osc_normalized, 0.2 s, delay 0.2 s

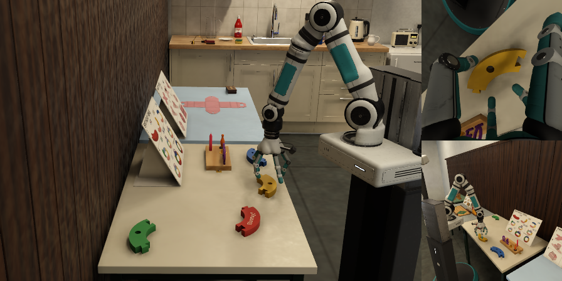R 268 -269 871, 0 0 -100, 90 -44 0, 90, tips 0 -53 147, 111 -36 131, 31 43 147, -31 43 146, -113 -37 129. Base. Camera 1224 1312 1661, -38 -86 -34, -92 40 2

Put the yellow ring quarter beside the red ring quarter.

[-0.001, 0.001, -0.004, 0.000, 0.000, 0.000, -0.13, 0.000, 0.000, 0.000, 0.000, 0.000, 0.000, 0.000, 0.000, 0.000, 0.000, 0.000, 0.000, 0.000, 0.000, 0.000, 0.000, 0.000, 0.000]
